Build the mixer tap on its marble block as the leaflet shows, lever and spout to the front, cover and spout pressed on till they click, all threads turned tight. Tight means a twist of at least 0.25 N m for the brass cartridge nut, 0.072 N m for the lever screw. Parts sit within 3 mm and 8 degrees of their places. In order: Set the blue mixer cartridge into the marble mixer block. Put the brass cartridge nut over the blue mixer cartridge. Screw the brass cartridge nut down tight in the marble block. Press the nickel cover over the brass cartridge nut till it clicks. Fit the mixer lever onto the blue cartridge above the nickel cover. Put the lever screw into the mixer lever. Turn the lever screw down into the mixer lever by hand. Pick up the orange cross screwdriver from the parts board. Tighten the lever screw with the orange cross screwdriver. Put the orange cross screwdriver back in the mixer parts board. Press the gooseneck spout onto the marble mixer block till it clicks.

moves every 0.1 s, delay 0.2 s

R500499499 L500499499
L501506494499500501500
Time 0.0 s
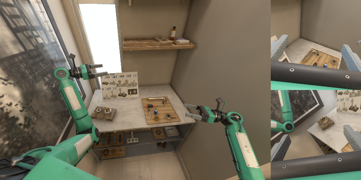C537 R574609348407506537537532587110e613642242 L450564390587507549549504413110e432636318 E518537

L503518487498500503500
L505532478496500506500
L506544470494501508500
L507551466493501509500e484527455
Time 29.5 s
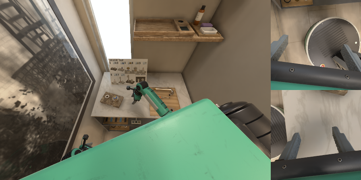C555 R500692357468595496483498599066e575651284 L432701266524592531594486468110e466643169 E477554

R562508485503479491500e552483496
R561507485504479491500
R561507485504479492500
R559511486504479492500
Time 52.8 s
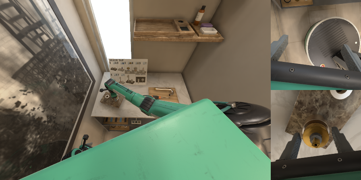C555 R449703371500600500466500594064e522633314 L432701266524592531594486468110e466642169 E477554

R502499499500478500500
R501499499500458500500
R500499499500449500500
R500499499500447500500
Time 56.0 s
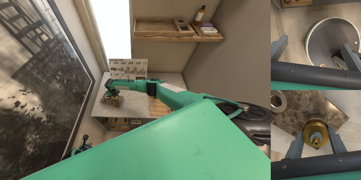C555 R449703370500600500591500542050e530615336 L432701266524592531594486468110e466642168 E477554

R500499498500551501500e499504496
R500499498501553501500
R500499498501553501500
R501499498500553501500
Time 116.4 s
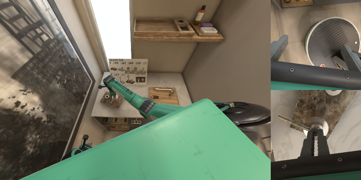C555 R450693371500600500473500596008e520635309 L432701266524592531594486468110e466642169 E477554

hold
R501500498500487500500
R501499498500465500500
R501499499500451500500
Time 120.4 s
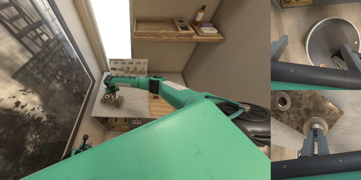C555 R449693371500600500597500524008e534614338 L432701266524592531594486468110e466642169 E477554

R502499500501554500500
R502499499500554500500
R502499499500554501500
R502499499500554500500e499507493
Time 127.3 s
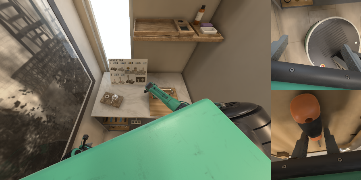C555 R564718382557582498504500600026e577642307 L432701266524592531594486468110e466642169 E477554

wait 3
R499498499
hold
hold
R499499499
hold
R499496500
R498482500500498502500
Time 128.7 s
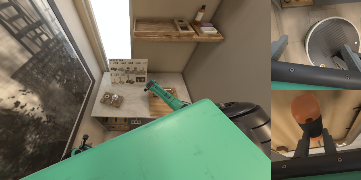C555 R558704382547588503495499600026e583641304 L432701266524592531594486468110e465643169 E477554

R445471497497486519500e494501501
R441475496496485519500e488503503
R441475496495485519500e484502506
R441475495494485520500e480501508
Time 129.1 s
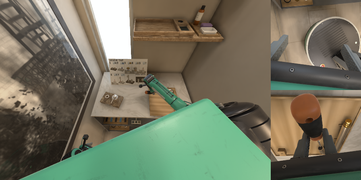C555 R534691381519598506473500596026e582641304 L432701266524592531594486468110e466642169 E477554

R442474495493485519500e477500510
R442474494491485518500e473499513
R441473493490485518500e469497516
R442472493490486518500
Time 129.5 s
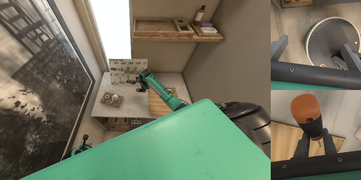C555 R512681379494600497454500589026e572642309 L432701266524592531594486468110e466643169 E477554

R442472492489486517500
R444472492488485516500
R444471492487485516500e465483525
R444471492486485515500e473474533
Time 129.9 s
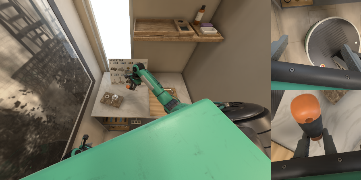C555 R486669376472593476435500576026e556639316 L432701266524592531594486468110e466642169 E477554

R447472491485485513500e473469535
R449473492484486513500e465468530
R452478492485487512500e455469522
R460493493487488509500e454471515
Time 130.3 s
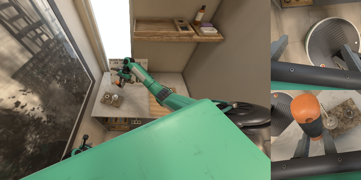C555 R462657372462577448419500559026e542626330 L432701266524592531594486468110e466642168 E477554

R472509494490491506500e460474510
R487512496494496503500
R497508498498499501500
R501504499
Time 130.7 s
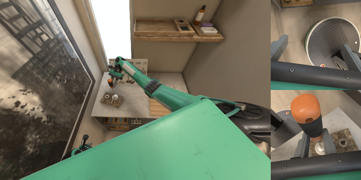C555 R449658370464563431412500547026e527616334 L432701266524592531594486468110e467642168 E477554

hold
hold
hold
hold
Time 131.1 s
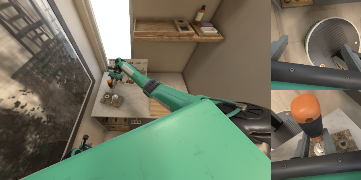C555 R449660370463563431412500547026e526615334 L432701266524592531594486468110e466642168 E477554

hold
R502499499
hold
hold
hold
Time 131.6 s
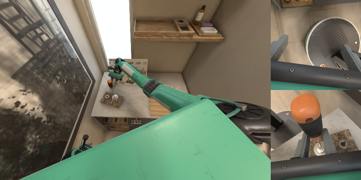C555 R449660370464563431412500547026e526616334 L432701266524592531594486468110e466642168 E477554

R501500498
R501502497
R501502498
R501501499
hold
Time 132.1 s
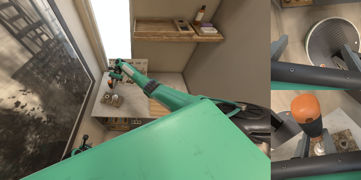C555 R449661370463563431412500547026e526616334 L432701266524592531594486468110e466642168 E477554

hold
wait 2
R501500499
R501501499
R500502499
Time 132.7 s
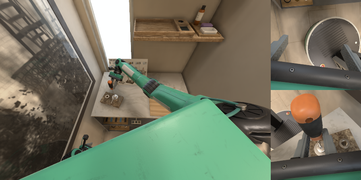C555 R449661370463563431412500547026e526616334 L432701266524592531594486468110e466642168 E477554

R500502499
R501502498
R501502499
R501502499
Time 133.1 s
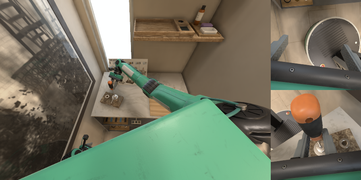C555 R449663370464563431412500547026e525616334 L432701266524592531594486468110e466642168 E477554

R500502499
R501503499
R501501499
hold
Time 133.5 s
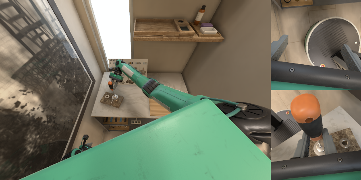C555 R449664370463563431412500547026e525615334 L432701266524592531594486468110e466642168 E477554

hold
R500502498500510500500
R500502498500520500500
R501502498500524501500
R501502499500524501500
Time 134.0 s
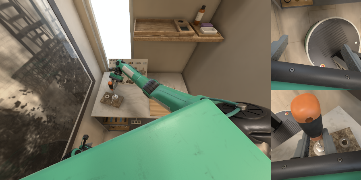C555 R449664370454563437420500560026e531623330 L432701266524592531594486468110e466642169 E477554

R500502499500524500500
R499502499500524500500
R500501499500524500500
R500501499499525500500
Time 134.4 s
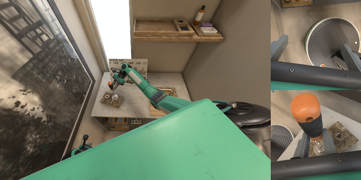C555 R449664370436562455442499582026e541636319 L432701266524592531594486468110e466642169 E477554

R500501499499525500500
R500501499499524500500
R500501499499525500500
R500501499499525500500
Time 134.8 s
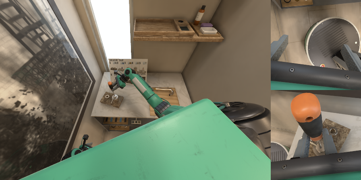C555 R449664371423562485479499598026e547645305 L432701266524592531594486468110e466643169 E477554

R500501499499525500500
R500501499498525500500
R500501499498525501500
R500501498499523501500
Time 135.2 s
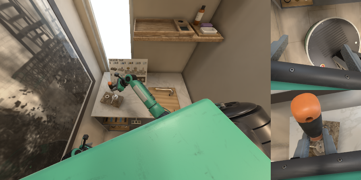C555 R449665371423562513516498599026e546650291 L432701266524592531594486468110e466643169 E477554

R500501498499515501500
hold
hold
R501498499498499500500e503499506
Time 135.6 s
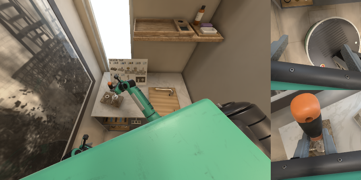C555 R449665371427562529536498593026e543653282 L432701266524592531594486468110e466643169 E477554

R500494498498496500500
R500487498499494500500
R501482499500493501500
R502483501500494500500
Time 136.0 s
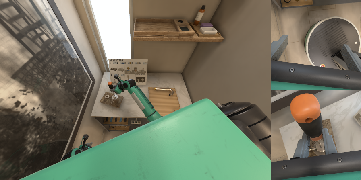C555 R449662370426562524531500595026e544652285 L432701266524592531594486468110e466643169 E477554

R502486502500495500500
R502492501
hold
hold
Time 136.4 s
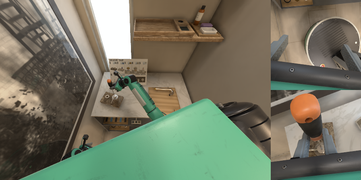C555 R450657371424562519524500597026e545651290 L432701266524592531594486468110e466643169 E477554

R500498499
hold
hold
R500499500
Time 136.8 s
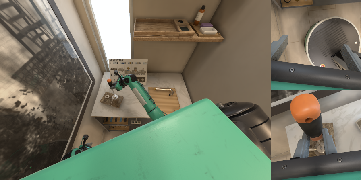C555 R449657371424562519524500597026e545651290 L432701266524592531594486468110e466643169 E477554

R500499500
hold
hold
R513499500499500495500
R527500501498499490500
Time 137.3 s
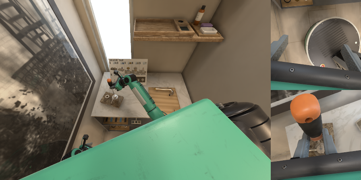C555 R449657372424562519524500597026e545650290 L432701266524592531594486468110e466643169 E477554

R541510503496498485500
R552522504495497481500e529495519
R558526504495497479500e533494519
R559526504496497478500e530493517
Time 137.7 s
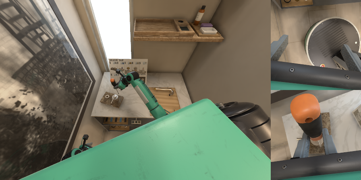C555 R466662373439578513521500598026e554649296 L432701266524592531594486468110e466643169 E477554

R558525504496497478500e528491515
R557525503496497478500e526491515
R558525504496497478500e525491514
R558524504496497478500e524490512
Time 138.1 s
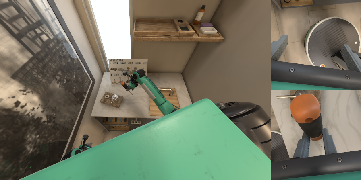C555 R492674375468594506517499599026e567646302 L432701266524592531594486468110e466643169 E477554

R559523504497497478500e523489511
R559523504497497478500e522490510
R559522504497497478500e520490510
R557521505498497478500e518490509
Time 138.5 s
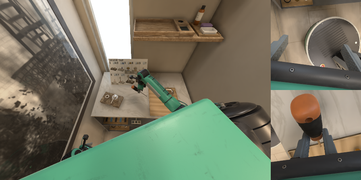C555 R518685377501600500512500599026e578641307 L432701266524592531594486468110e466642169 E477554

R557521505499497478500e516490508
R557521504498497478500e514491507
R554522504498498479500e511492507
R548524504499498482500
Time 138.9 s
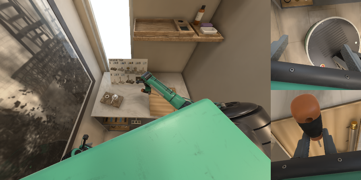C555 R540694380530595498508500600026e585637310 L432701266524592531594486468110e466643169 E477554

R538527503500498486500
R526530502500498491500
R516530501500499494500
R511526500501499496500
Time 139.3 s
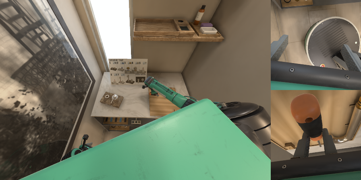C555 R561708382554584497505500600026e585636312 L432701266524592531594486468110e466642169 E477554

R505518500501499498500
R501510499
R500503499
hold
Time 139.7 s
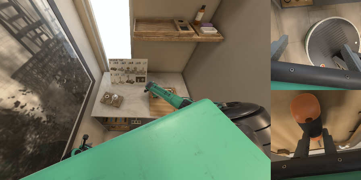C555 R564717382557582498504500600026e582637312 L432701266524592531594486468110e466642169 E477554

hold
R499499499500500500520
hold
hold
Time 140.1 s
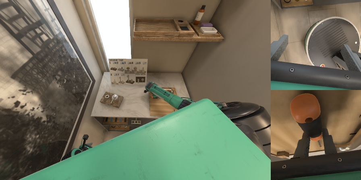C555 R564717382557582498504500600029e582637312 L432701266524592531594486468110e466643169 E477554

hold
hold
hold
R497483499500498500500
R494468501500493502493e518493500
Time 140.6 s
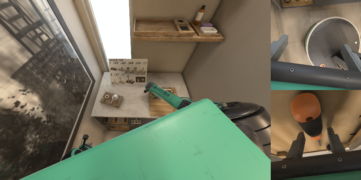C555 R564717382557582498504500600046e582637312 L432701266524592531594486468110e466643169 E477554

R495469508499480507500e532488499
R498478513498467511500e541484497
R502489515496459512500e543480496
R504498516493454513500e540477498
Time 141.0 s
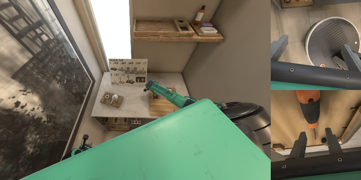C555 R562706386547587513475500597039e595633311 L432701266524592531594486468110e466642169 E477554

R504502516491454512500e533476502
R504502515490453510500e527476506
R505502514491452507500e520477509
R506501514493452504500
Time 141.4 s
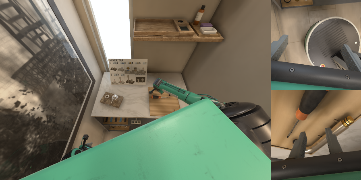C555 R563706392521595524423501564039e609623312 L432701266524592531594486468110e465643169 E477554

R507499515496452502500
R507499514500452501500
R507499513503452501500
R507499512506454502500e507486507
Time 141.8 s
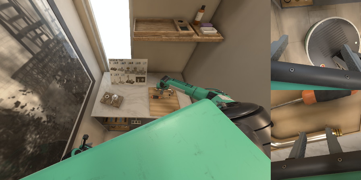C555 R566707399499597523400500495039e614615316 L432701266524592531594486468110e465643169 E477554

R506498512508459504500e506488505
R505498510508464506500
R503497508507466507500
R503497506506468508500
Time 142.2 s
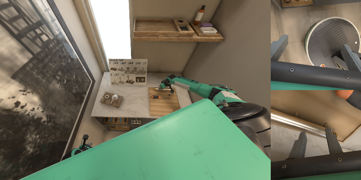C555 R569707405475594524429499430039e617610318 L432701266524592531594486468110e465643169 E477554

R502498506505469508500
R503498506505469508500
R503498504503471509500
R503497504502473509500
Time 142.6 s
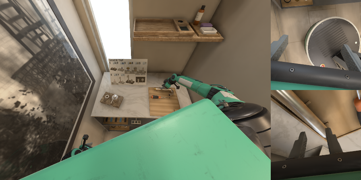C555 R571706409454588515469500405039e611614320 L431701266524592531594486468110e465643169 E477554

R502497502502477507500
R500498500501487503500
hold
hold
